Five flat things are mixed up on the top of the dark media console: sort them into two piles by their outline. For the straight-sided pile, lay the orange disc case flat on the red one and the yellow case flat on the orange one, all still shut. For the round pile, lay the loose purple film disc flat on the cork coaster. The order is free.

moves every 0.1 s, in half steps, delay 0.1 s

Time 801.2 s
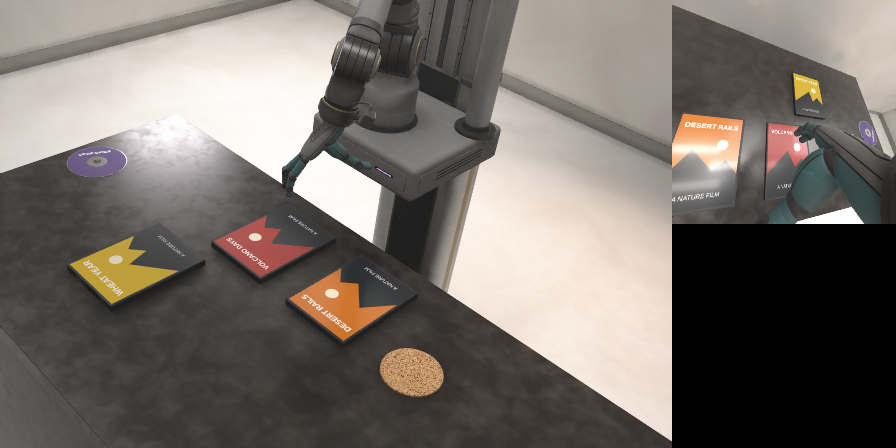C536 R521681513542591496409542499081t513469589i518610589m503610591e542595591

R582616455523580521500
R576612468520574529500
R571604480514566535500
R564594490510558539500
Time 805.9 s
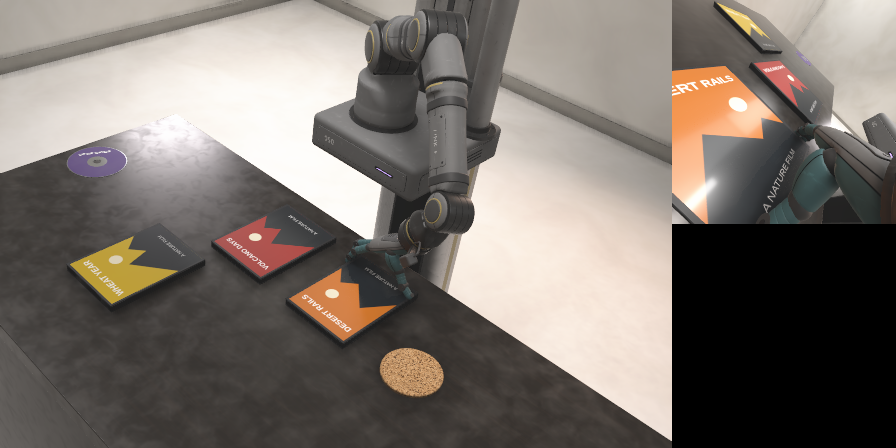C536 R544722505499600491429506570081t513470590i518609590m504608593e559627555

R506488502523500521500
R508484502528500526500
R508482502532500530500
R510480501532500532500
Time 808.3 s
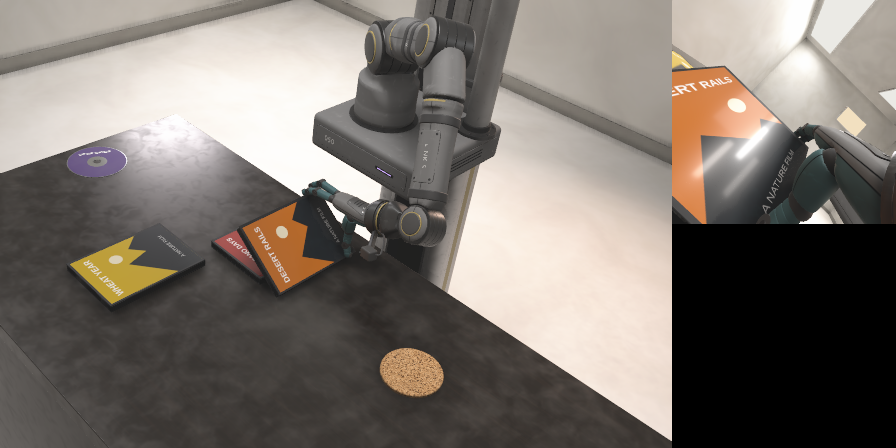C536 R519711530456583534441444558081t513470590i518608591m503607593e563630554

hold
hold
hold
R490508509500500498500t500507506
R485510513494500494500t500506505i500496503
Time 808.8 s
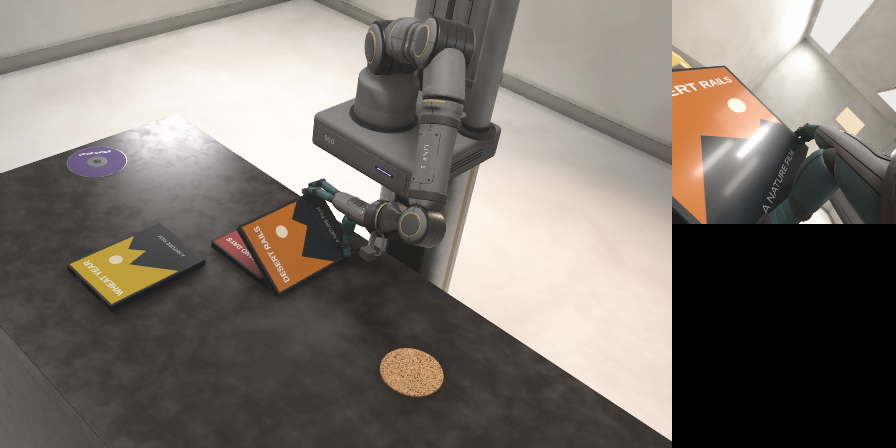C536 R519711530455583535441444558081t513470590i518608591m503607593e563630554

R479514519487498487500i500497502
R475514523483498483500t500505504m500500501
R477514523481500479500
R481512519479500479500m499500500
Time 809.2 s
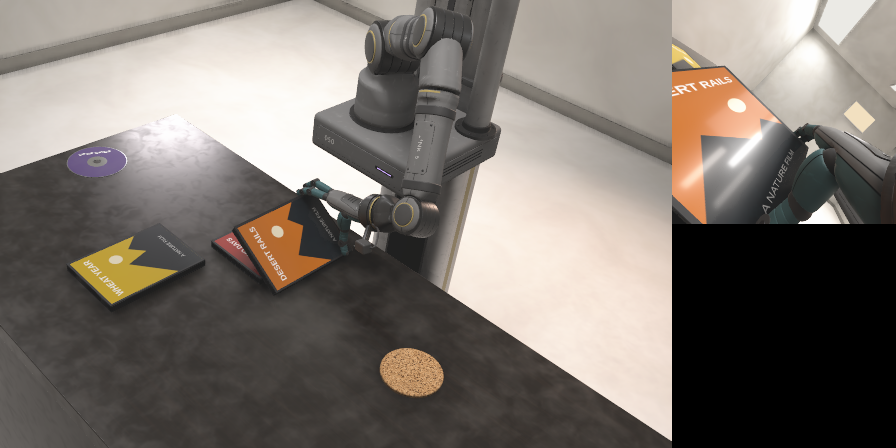C536 R517712532461588528437452561081t513470590i518608591m503607593e561625556

R485512515477500477500m500500499
R487512511477500475500m500499500
R489512511475500475500
R488512509474500473500
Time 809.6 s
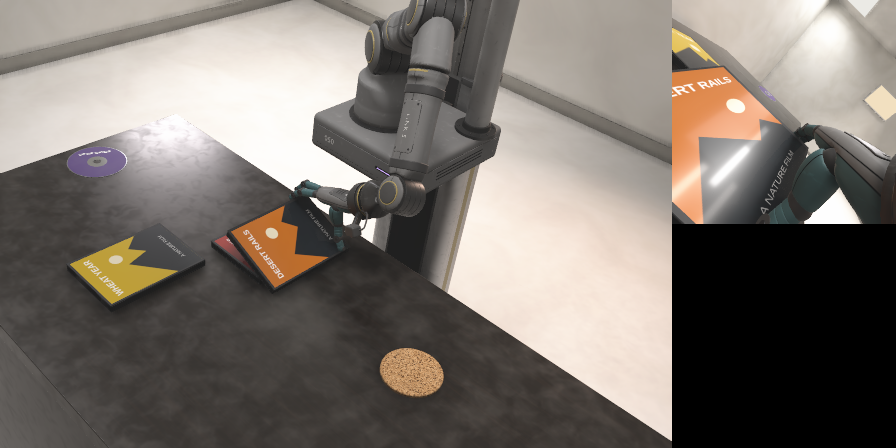C536 R515714534473595516432469566081t513470591i518607592m503607593e557618560

R490512509474500473500
R490512509474500473500
R492510506477500477500
R494508504481500481500
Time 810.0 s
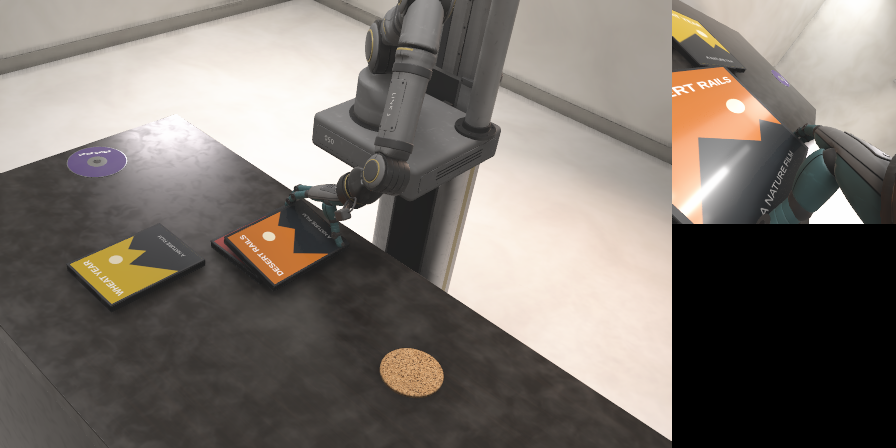C536 R514716535488599502429490569081t513471591i518607592m503606593e553611565

Rt500503502
Ri500499501m500501500
hold
hold
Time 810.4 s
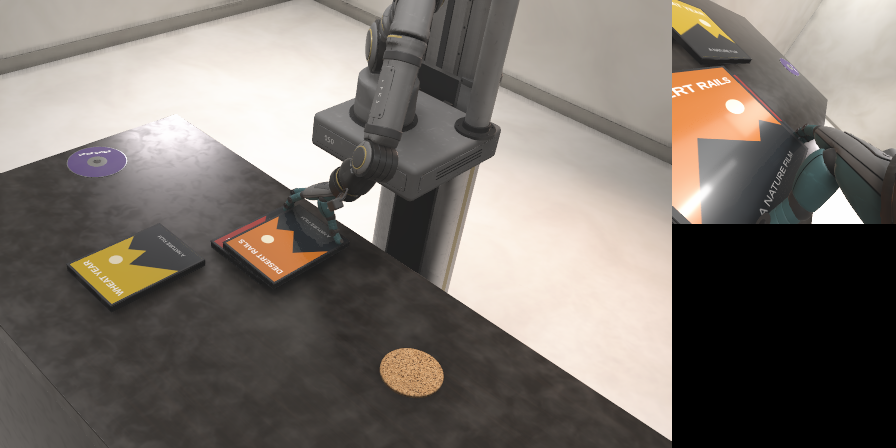C536 R514717535496600493428502570081t513471591i518607592m503607593e550608568

R494494504t500501501
R492484508i500499500
R494472506t500499499i500501499m500501499
R498464502i500502498
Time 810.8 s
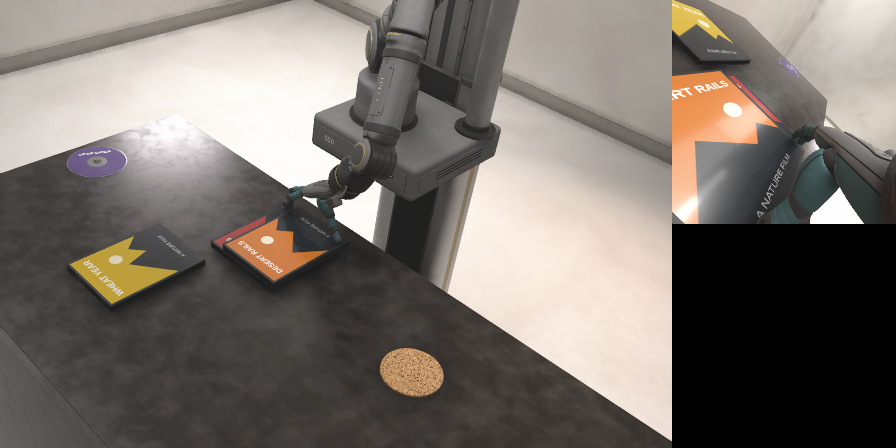C536 R513716536496600493428502570081t513472592i518606593m503607593e550608569

R500470498
Rt500499499m500501499
Ri500501500
hold
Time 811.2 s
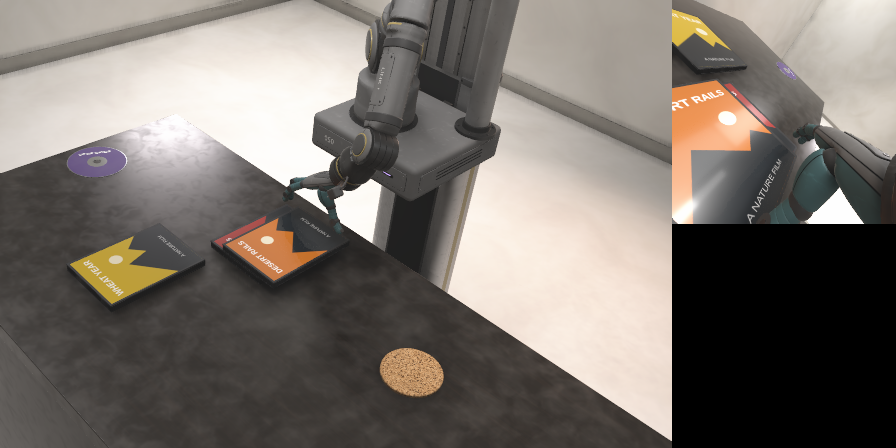C536 R513712535496600493428502570081t513471591i518608591m503609592e550605571

hold
R497496488502502502500t500505505i500495504m500495505
R495494474508502504500t500510508i500489508m500489509
R489492451514502507500t500511508i500487509m500488509
R484490433521502511500i500487508m500487508
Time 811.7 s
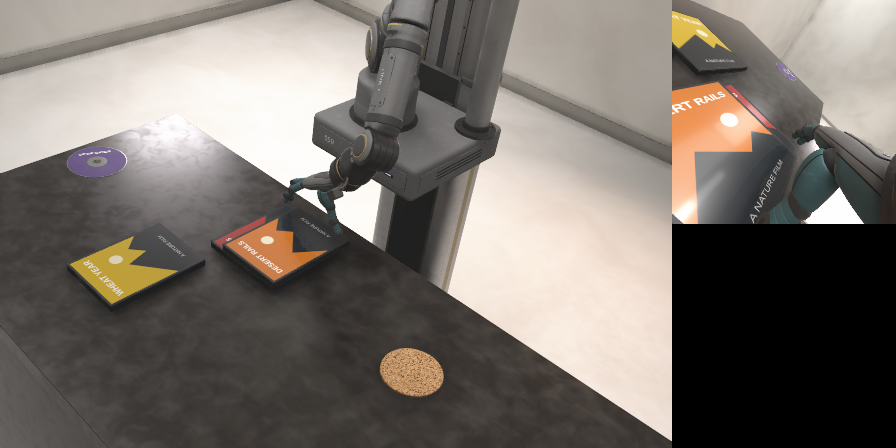C536 R513711534495600495429500570081t513474594i518605594m503605596e550606570

R481488421523500513500t500505503i500489507
R483488419525500513500t500504502i500495503m500494503
R484494427523500513500t500504502i500496502m500496502
R486504439519500511500t500505503i500498501
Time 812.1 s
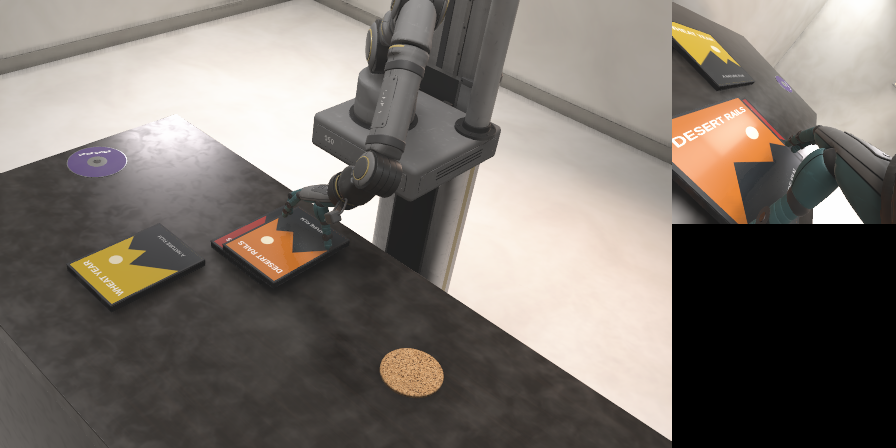C536 R510709523489599507430487570081t513483600i518591603m503593604e550616561

R488518461t500499500i500498501m500499500
R489528483506500504500t500502500i500495502m500497501
R486528503t500503501i500499500m500499500
R481520517t500506502i500499500
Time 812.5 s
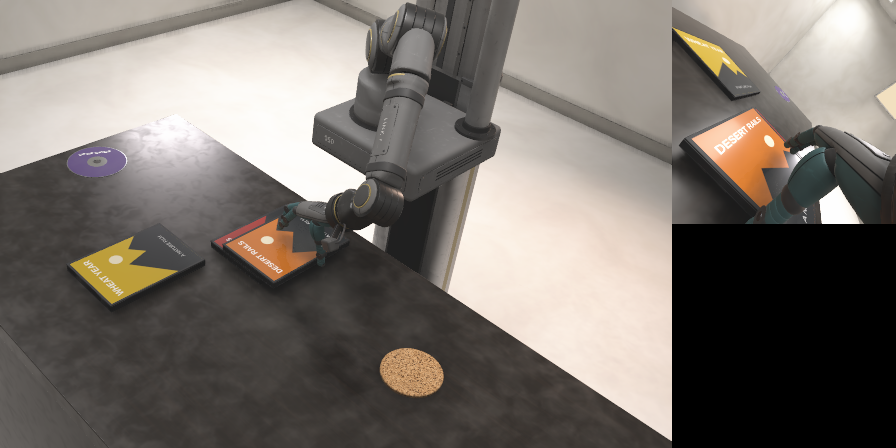C536 R508711515484597516431478569081t513486602i518589604m503590605e550626554

R477510523t500501500i500502499
R474504528498500500500t500502501
R474500530
R472500530
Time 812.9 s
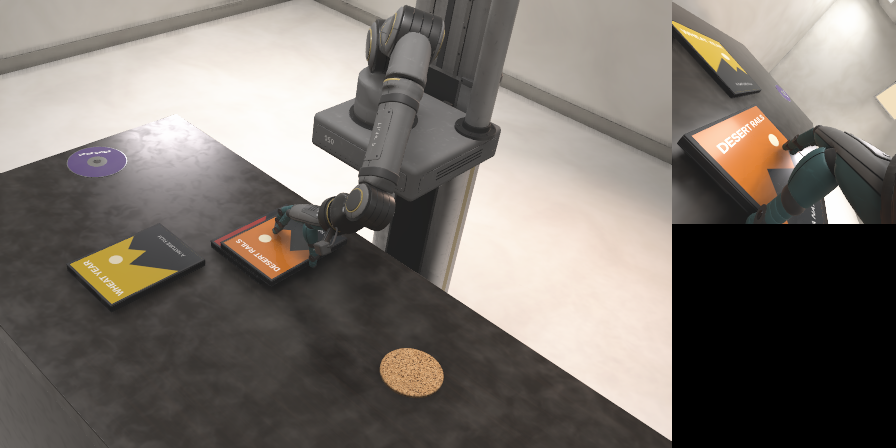C536 R505714518484597516431477568081t513489602i518585605m503589605e549626554

R475500525
R481500521t500500501
R489500513
hold
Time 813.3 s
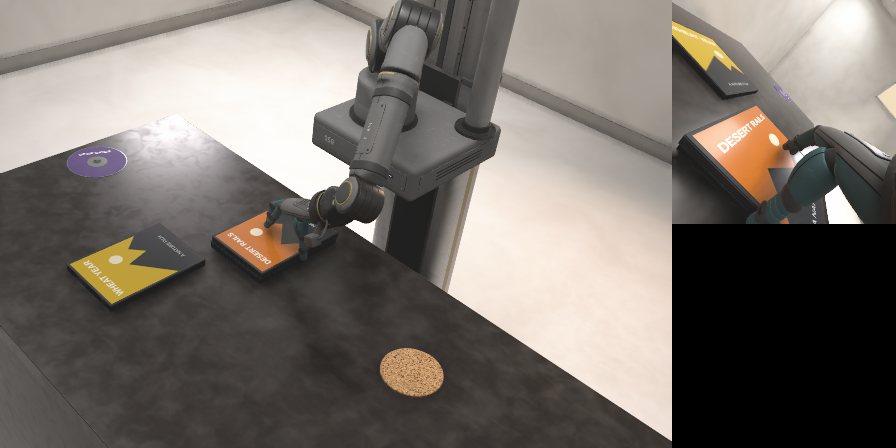C536 R501714522484597516431478569081t513490603i518585605m503589605e548624556

hold
hold
Rt500501501
Rt500499500i500505498m500501500
R502494498t500492496i500510495m500507497
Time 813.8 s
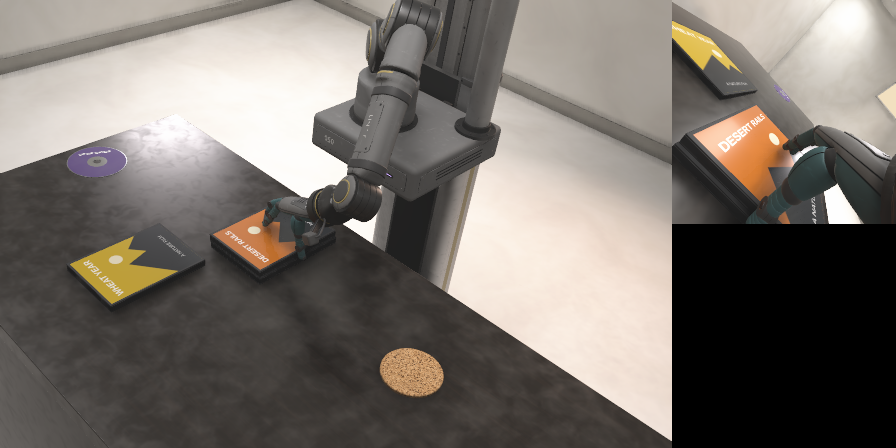C536 R501714523484597516431478569081t513489603i518585605m503589605e548623556

R504490496t500488493i500516491m500512493
R506476492500498500500t500484490i500519488m500517489
R505466490500492500500t497486489i500519486m500516488
R499458490500478498500
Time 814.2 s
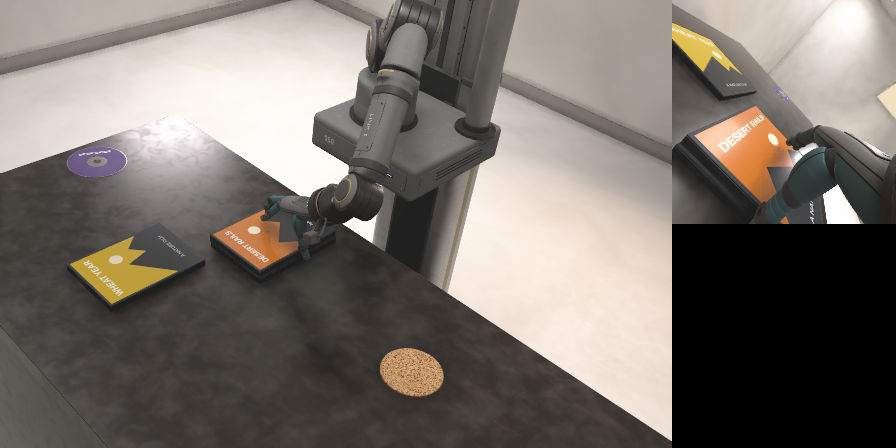C536 R501713522484597516431477568081t513479597i517598600m503600599e548623556

R489458491498464496500t498494495
R474468494498446494500t502497498
R462482496498432494500e495446544
R454494499500422494500
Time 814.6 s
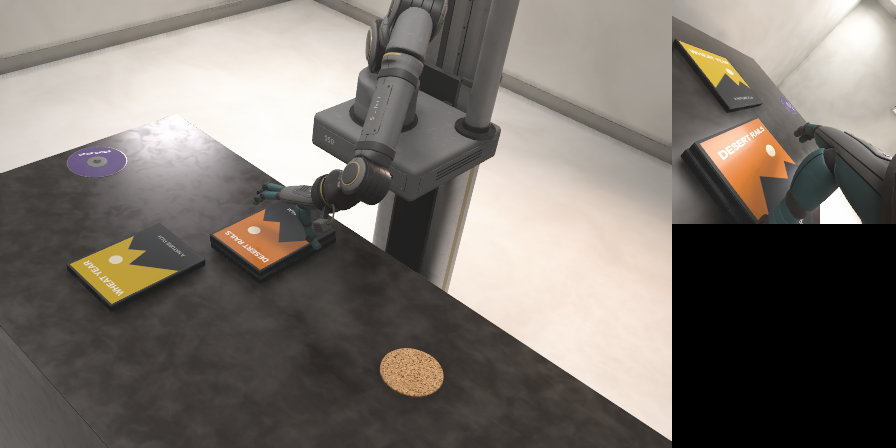C536 R500706520483598512420479556081t511469590i517610590m503611591e549617560

R450500499500416492500t500500499
R450502499500414492500
R450502499502412492500t500500499
R450504499502412492500
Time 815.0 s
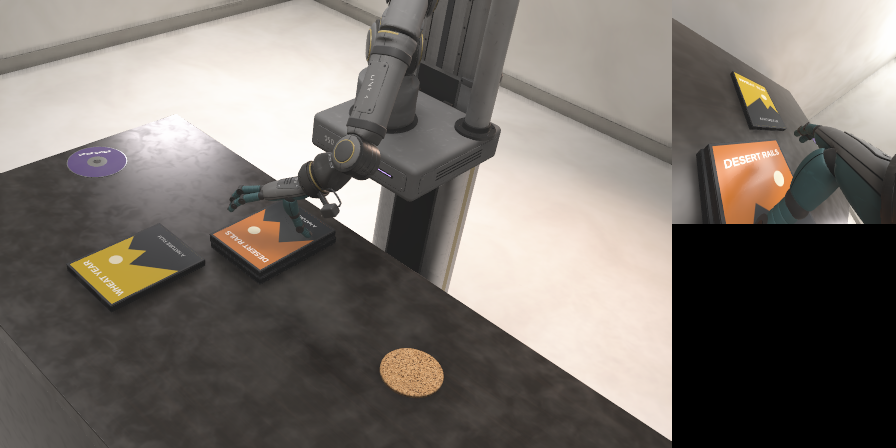C536 R492706519483598504403483515081t512469589i517610589m503611590e548609567

R452504497504412492500
R454504499504418492500
R458504498504424494500e469490516
R462506502506430494500e435488528
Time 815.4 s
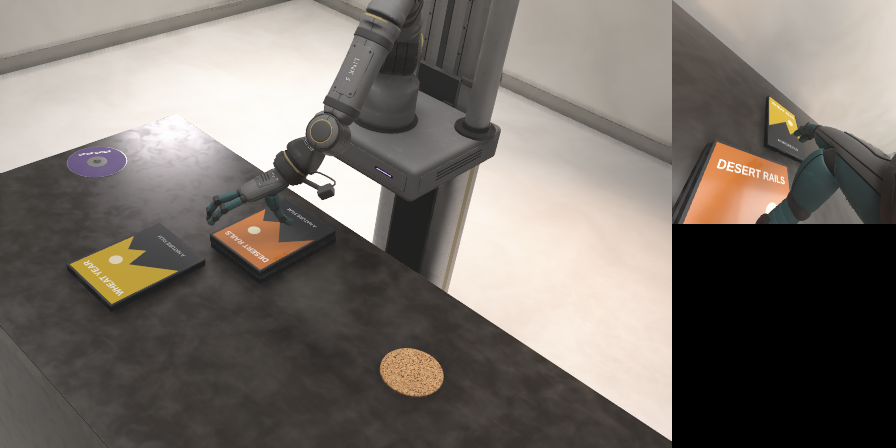C536 R484706518486599498406487467081t513469589i517610589m503611590e545605572

R462506502506432494500e398488546
R460504500506430494500
R458500496506428496500
R456498495504426498500
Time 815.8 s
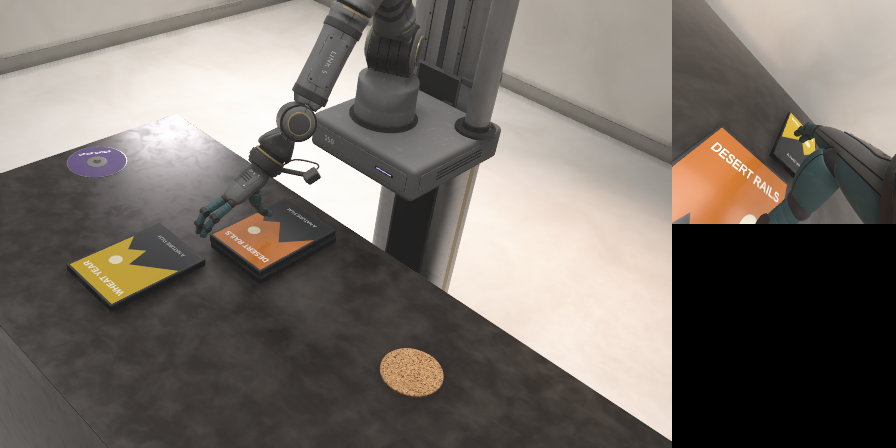C536 R479708518491600498425492434081t513469589i517610589m503611590e532603578

R452498493504422498500
R448496493504418500500
R443492491504414500500
R443494491504412500500
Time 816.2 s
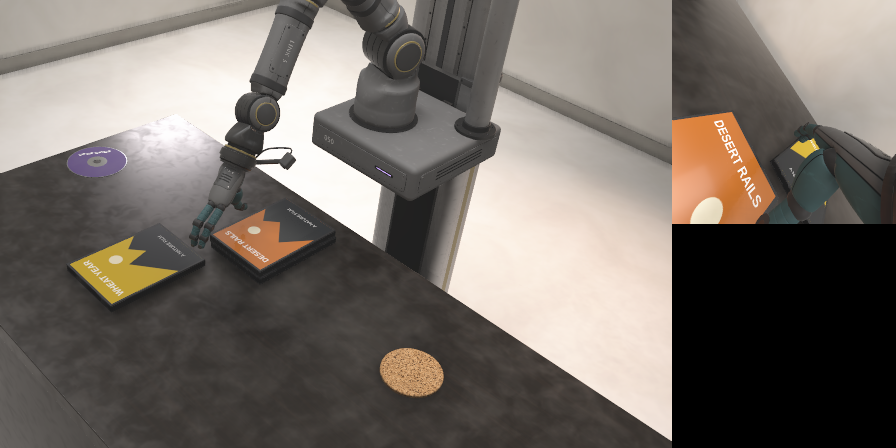C536 R472709518494600499459497409081t513469589i517610589m503611590e511607591

R445498491504412500500e437566512
R448502493504412502500e455566481
R450502495504412502500e468566458
R450502495504412504500e475574441
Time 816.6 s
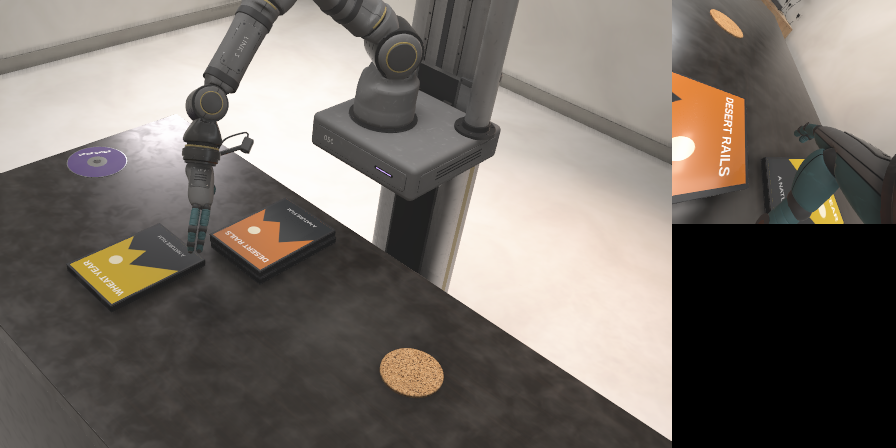C536 R463709517495600500507500400081t513469589i517610589m503611590e499618595

R454506497504416504500e480582433
R458514496504422504500e484596431
R466520498504434504500e492596438
R474528498504450504500e495594448
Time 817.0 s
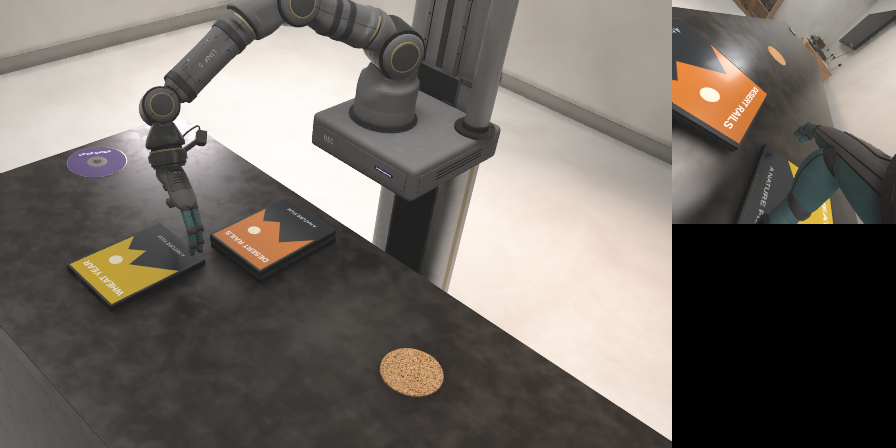C536 R455710516493600499552503414081t513469589i517610589m503611590e495630585

R484530499502468504500e496572464
R492528498e501546476
R496520500
hold
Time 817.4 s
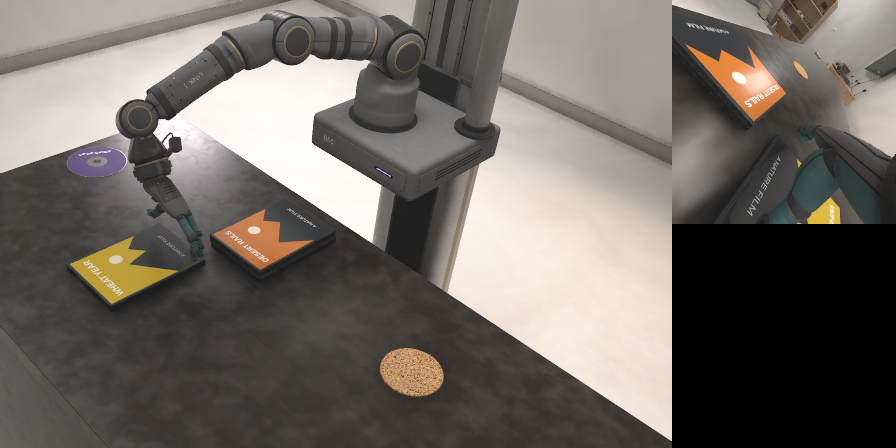C536 R452715516492600499570505429081t513469589i517610589m503611590e494643578

hold
hold
R500500500
R500506500
R498514500
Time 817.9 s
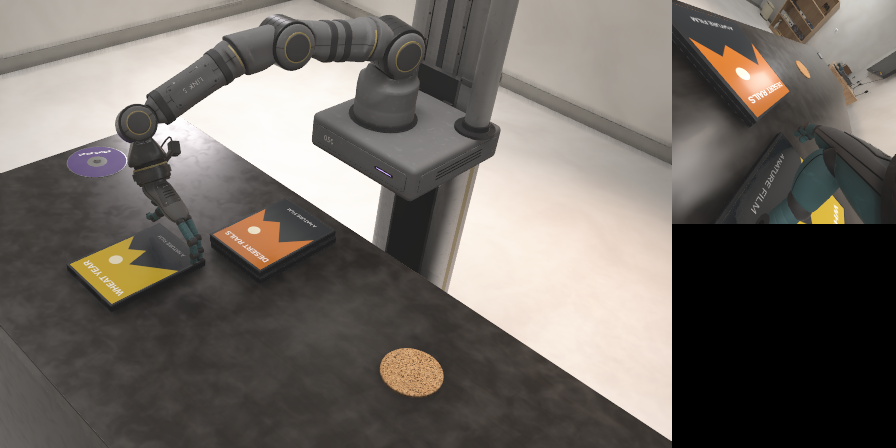C536 R452716516491600499570506429081t513469589i517610589m503611590e495644578

R498522502
R496526502
R496524504e504516492
R494518504
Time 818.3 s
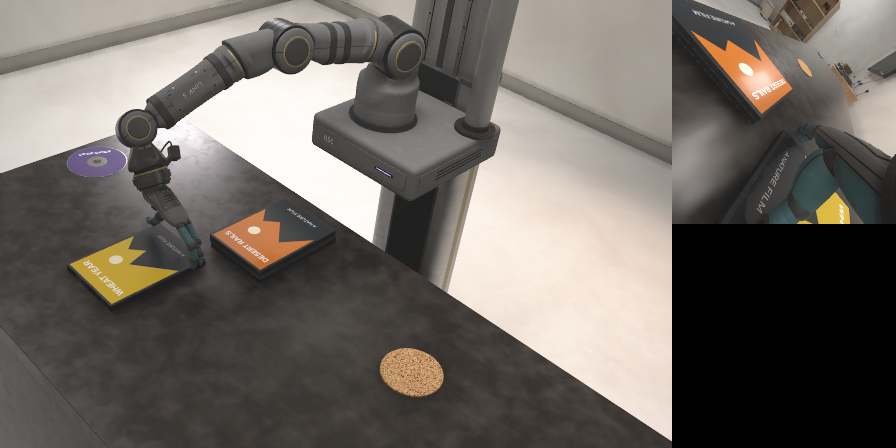C536 R451719516491600499570506429081t513469589i517610589m503611590e494647577

R496516504
R498512502
R498508502
Ri500499501
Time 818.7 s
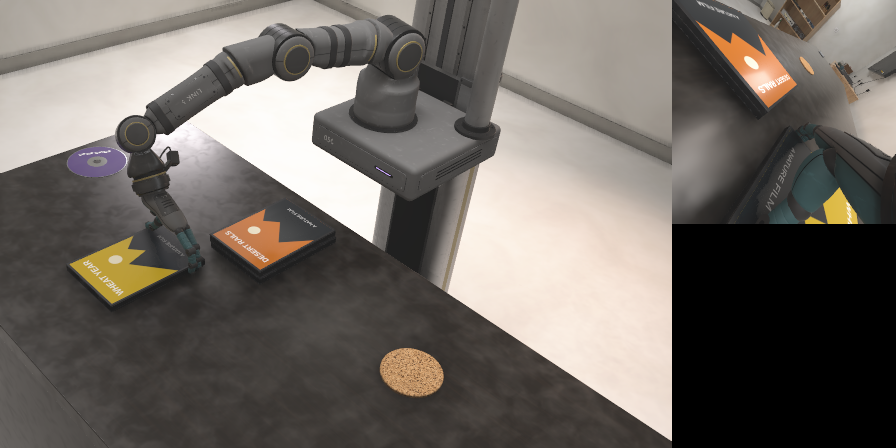C536 R451722516491600499570506429081t513469588i517611589m503611590e495649576

Rt500500501
hold
hold
R500504502t500506505m500494505
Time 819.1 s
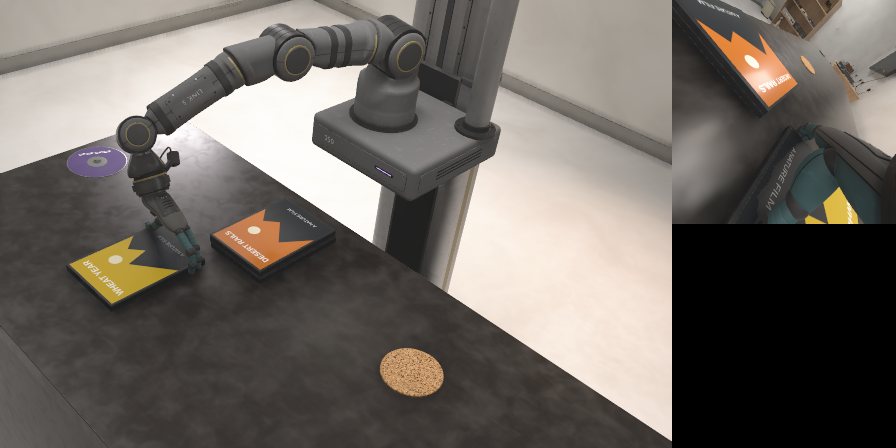C536 R451722516490600500570506429081t513468589i518611589m503611590e495649576

R500502502t500511509m500489509e504500496
Rt500507507i500498502m500499500
Rt500504503i500496503m500500499
Rt500506504i500494504m500498499
hold
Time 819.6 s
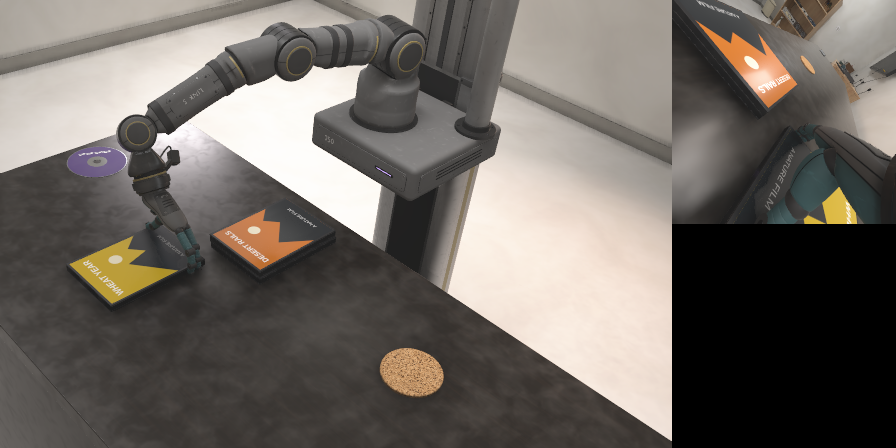C536 R451722516490599500570507429081t513470591i517611589m503610592e495648575

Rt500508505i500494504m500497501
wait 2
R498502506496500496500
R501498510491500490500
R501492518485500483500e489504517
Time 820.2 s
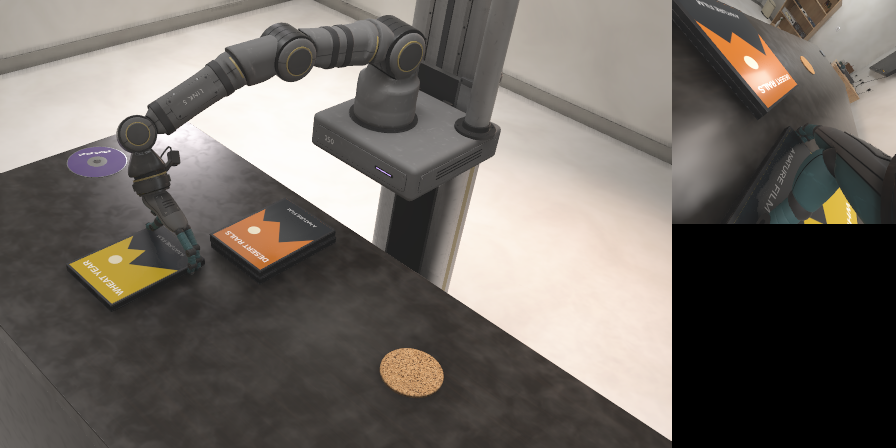C536 R451722516490600499570506429081t512470590i518609591m503608592e495648575

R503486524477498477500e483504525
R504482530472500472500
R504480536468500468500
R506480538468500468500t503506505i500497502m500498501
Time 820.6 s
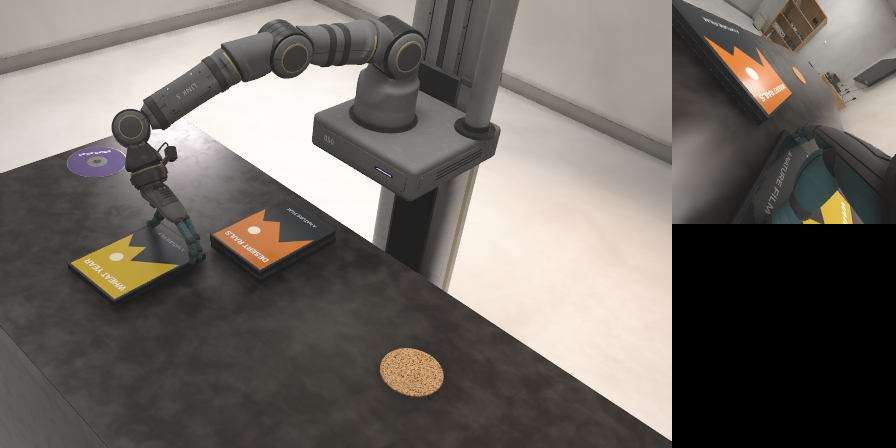C536 R452719519500599490570493429081t510472591i517606593m503607593e493648579

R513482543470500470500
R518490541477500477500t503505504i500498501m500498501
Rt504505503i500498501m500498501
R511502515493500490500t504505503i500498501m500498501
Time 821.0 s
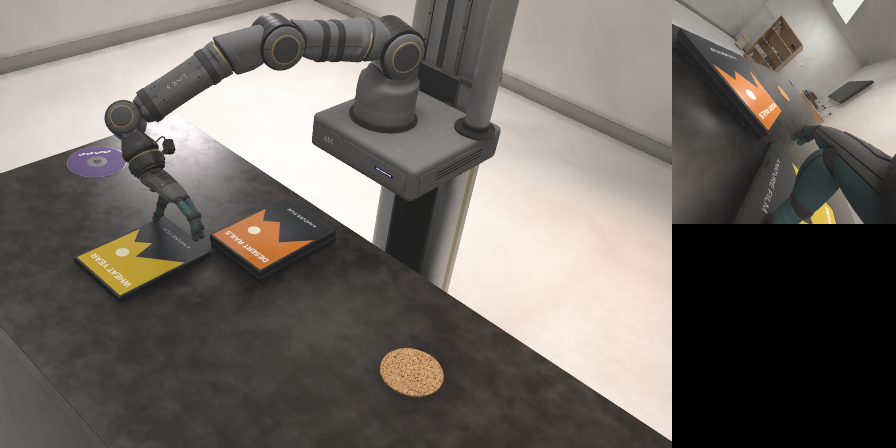C536 R453715524514596475568472432081t508475594i517603595m503605594e490647585

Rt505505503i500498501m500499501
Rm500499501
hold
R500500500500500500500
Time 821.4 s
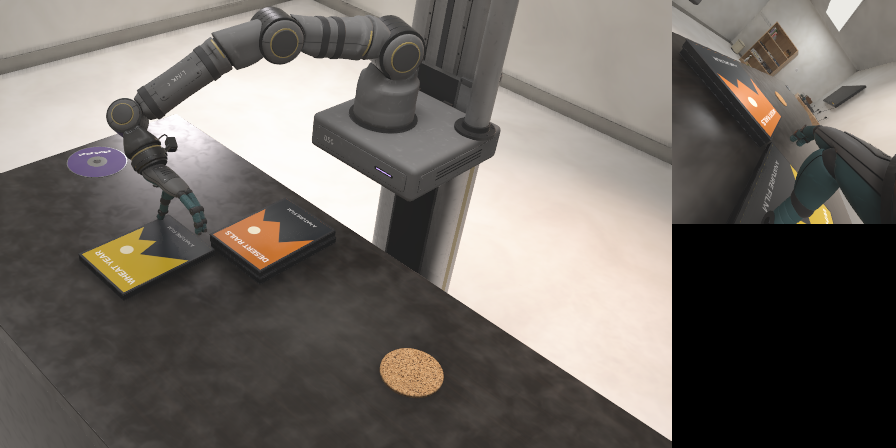C536 R454715526517595473567469433081t508478595i517600596m503604595e490645586

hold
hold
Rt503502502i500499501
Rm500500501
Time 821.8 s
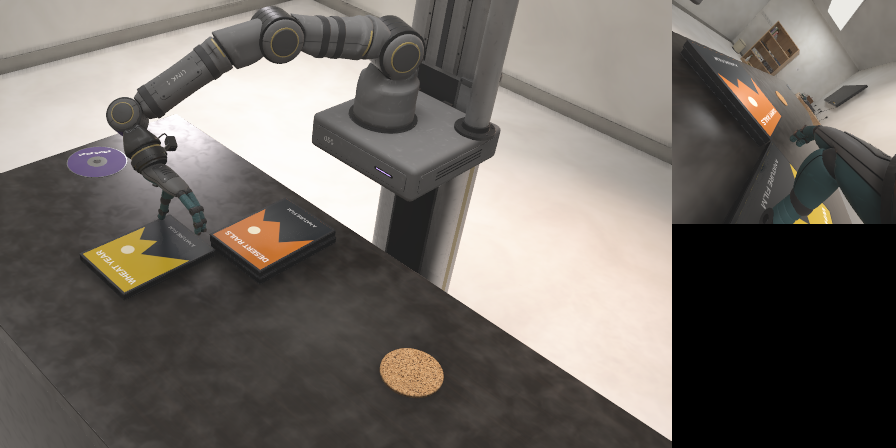C536 R454714526516595473568470433081t510479596i517600596m503603595e490645586

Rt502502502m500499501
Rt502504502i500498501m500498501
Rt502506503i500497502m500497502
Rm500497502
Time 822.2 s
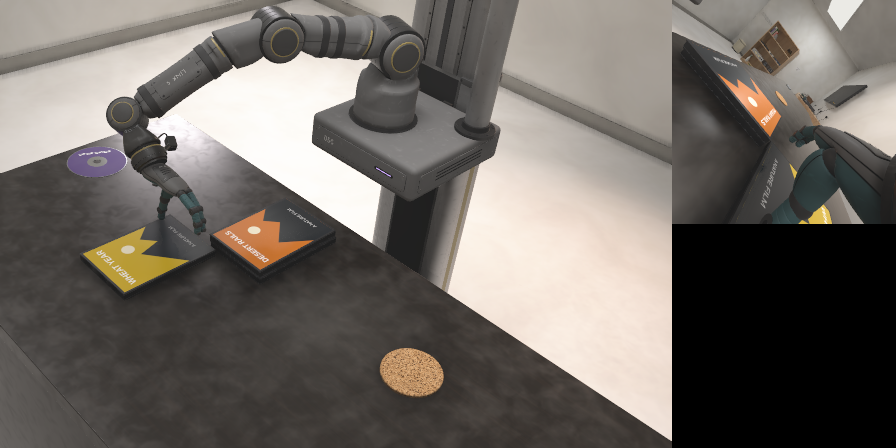C536 R454714526516595473568470433081t510479597i517599597m503602596e490645586

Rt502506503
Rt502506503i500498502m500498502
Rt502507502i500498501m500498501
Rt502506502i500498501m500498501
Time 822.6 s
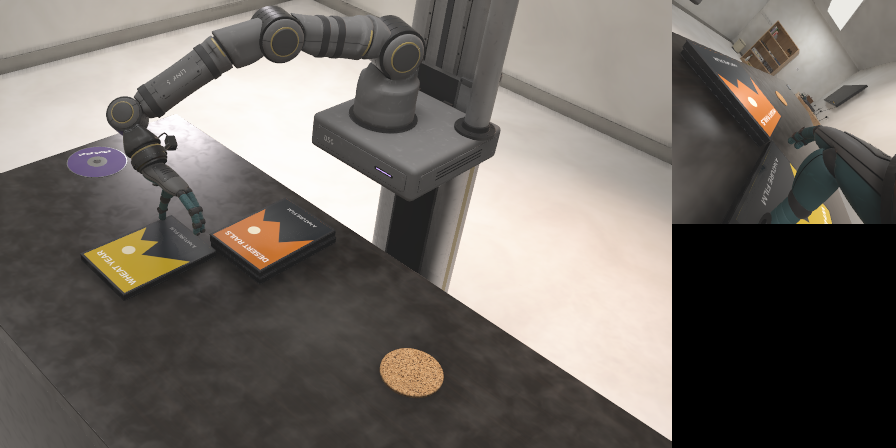C536 R454714526516595473568470433081t511482599i517596599m503599598e490645586

R502500498500500500500t502501501i500501499m500501499
R502496496502500502500t501491496i501509495m500507496
R505498490510500507500t501487492i501514491m500511493
R507502484519502517500t500486490i501513491m500511493
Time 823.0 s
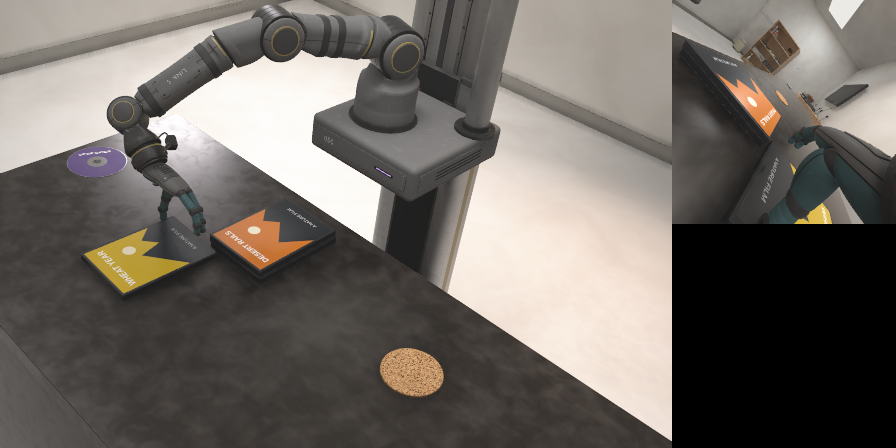C536 R454714526515595474568471433081t512480598i517600597m503602597e490644586

R507506478527502524500t501491491i500508494m500507495
R509508475532502530500t500495495
R507510476532502530500
R507510480525502525500
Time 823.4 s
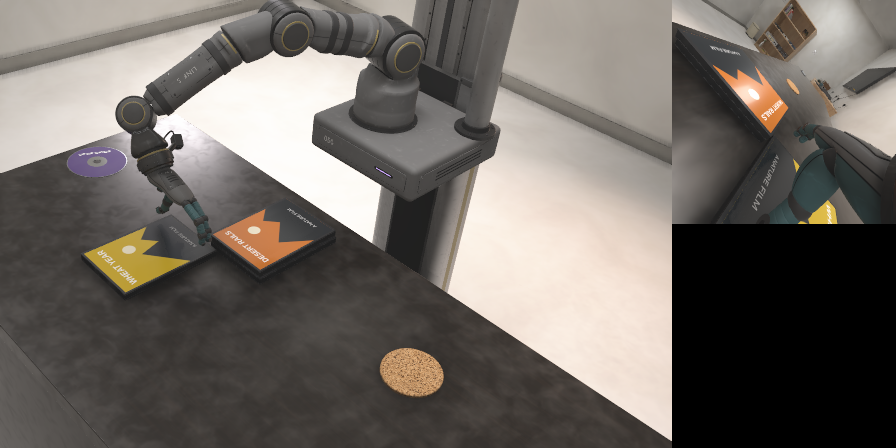C536 R455715523502599489570490429081t513469589i518610590m503611591e494639581

R503506488517502517500
hold
R500500498504500504500
hold
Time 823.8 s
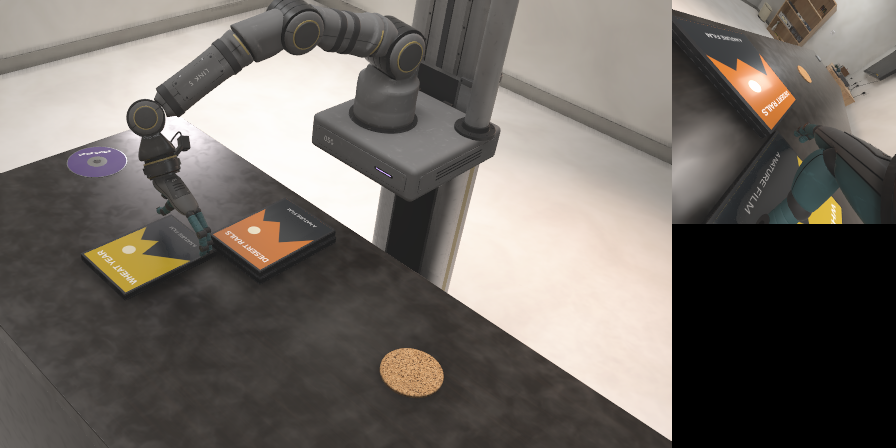C536 R455716521492600498569504428081t512469589i518610590m503611591e498635577

R500500500
hold
hold
hold
R502500500
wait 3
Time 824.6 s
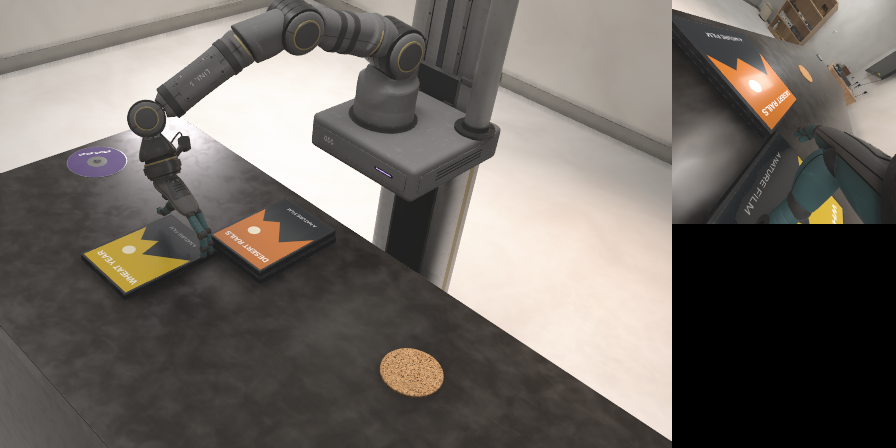C536 R455717521492600499569505428081t512469589i518610590m503611591e498635577

R500508502
R500516502
R498524504
R496526504
R496524506
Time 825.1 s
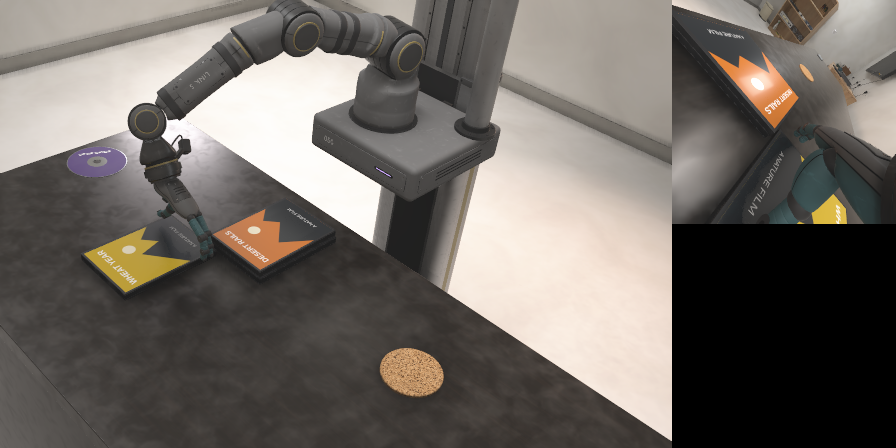C536 R455719521492600499570505428081t512469589i518610590m503611591e498636576

R496518504
R496516504
R498512502
R498512502
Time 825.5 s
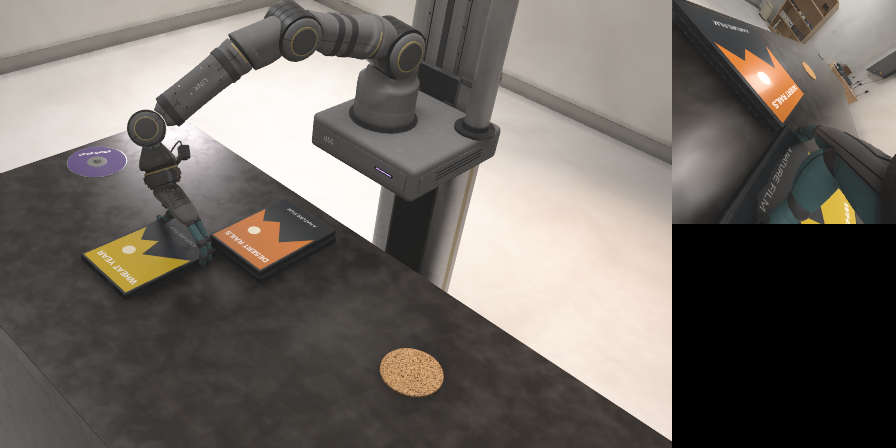C536 R455722522492600499569505428081t512469589i518610590m503611591e497638576

hold
Rt501500501
hold
hold
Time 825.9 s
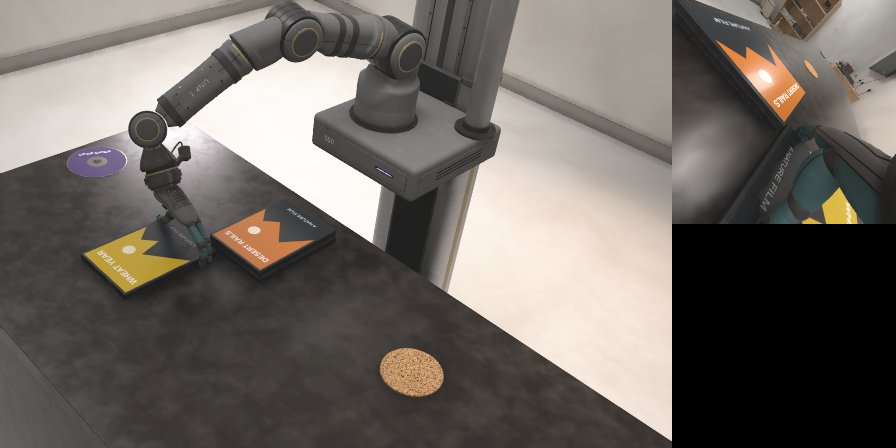C536 R455722522491600500569506428081t513468588i518610590m503611591e498638576

Rt500506505i500494505m500494505
Rt500511509i500489509m500489509
Rt500507507i500499501m500499500
Rt500505504i500498500m500498499
